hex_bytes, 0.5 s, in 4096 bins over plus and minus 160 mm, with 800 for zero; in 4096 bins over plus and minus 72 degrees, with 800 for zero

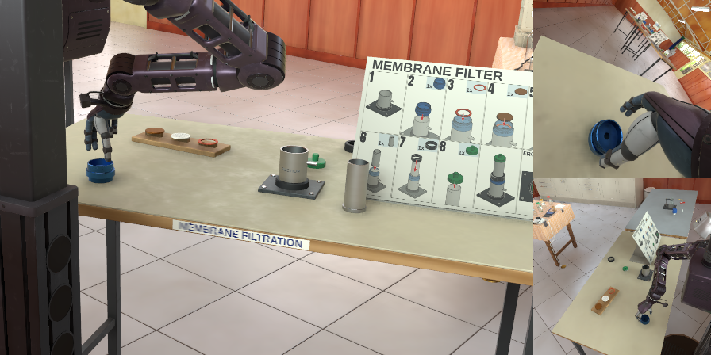R -317 479 1534, 0 100 0, -55 0 83, 72, tips 13 -3 105, 20 81 105, 5 82 105, -8 33 55, -18 33 50. Base. Camera 1342, 2 32 95, 100 -5 0

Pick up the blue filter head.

7F87D48E38008008001A2800800800800800800800800800800800800800800800800800800
